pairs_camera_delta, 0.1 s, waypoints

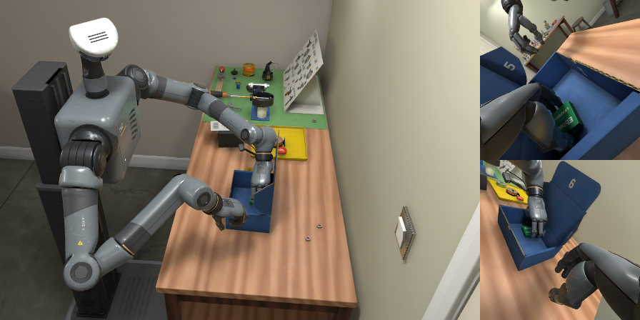R -34 199 1345, -3 74 67, 91 -25 32, 31, tips 17 23 124, 26 71 125, 6 70 125, -13 40 66. L 72 136 1584, 11 83 55, 19 -56 81, 51, tips 17 -13 124, 27 -80 125, 6 -81 124, -13 -42 57. Base. Camera 1893, 3 -80 -61

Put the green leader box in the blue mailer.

R: rotation rx=+0.1 ry=+0.0 rz=-0.7 grip=+1 thumb thumb_x=+0 thumb_y=-1 thumb_z=+0 index index_x=+0 index_y=+0 index_z=+0 middle middle_x=+0 middle_y=+0 middle_z=+0 ring ring_x=+0 ring_y=+0 ring_z=-1 | L: position x=+0 y=-1 z=-1 grip=+2 thumb thumb_x=+0 thumb_y=+1 thumb_z=+0 index index_x=+0 index_y=-2 index_z=+0 middle middle_x=+0 middle_y=-2 middle_z=+0 ring ring_x=+0 ring_y=+1 ring_z=+1 | base forward=+0 left=+0 turn_left=-0.1
